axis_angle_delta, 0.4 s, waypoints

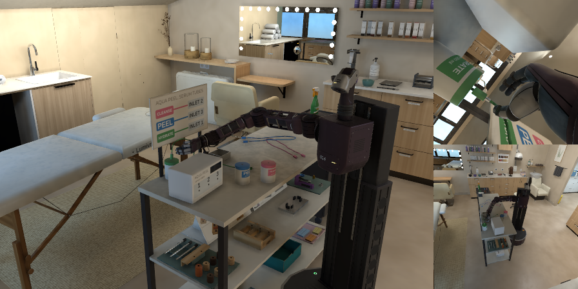R 568 -552 1008, 87 -49 -9, 49 87 3, 25, tips 12 21 104, 20 58 106, 6 59 105, -8 34 56, -18 33 50. Base. Camera 1338 1076 1713, -49 -80 -35, -85 52 0

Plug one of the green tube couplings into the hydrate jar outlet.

position: 3.0 -1.6 -2.3; rotation: -0.76 -0.38 -0.54 0.6; gripper: 2.6; thumb: 0.0 0.0 0.0; index: -0.1 0.0 0.0; middle: -0.1 0.0 0.0; ring: 0.0 0.1 -0.1; little: 0.0 0.0 0.0
base: 0.0 0.0 0.0
